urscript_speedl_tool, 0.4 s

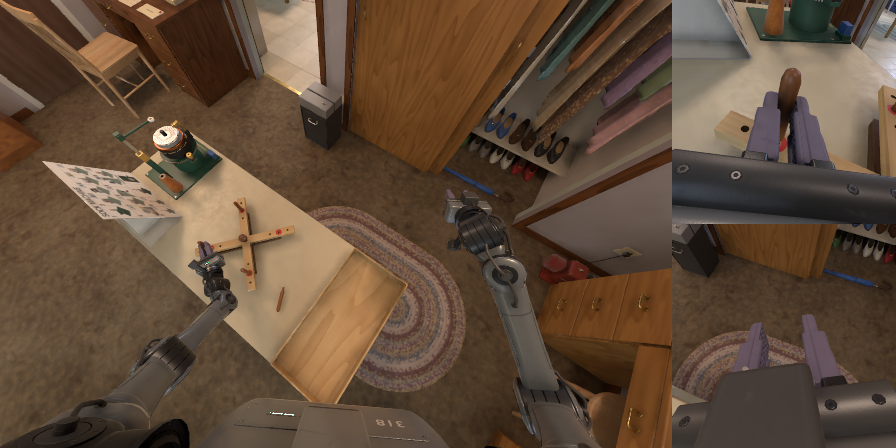R 349 579 313, 20 59 78, 98 -15 -14, 34. L -544 903 250, -53 25 81, 83 0 55, 14. Base. Camera 1012, 0 93 36, 100 0 0

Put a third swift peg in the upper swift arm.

speedl(in_tool([0.000, 0.000, 0.000, 0.00, 0.00, 0.00]), a=5) # right
rq_move(162) # right
speedl(in_tool([-0.005, 0.000, 0.001, 0.00, 0.00, 0.00]), a=5) # left
rq_move(220) # left
set_base([0.000, 0.000, 0.000])
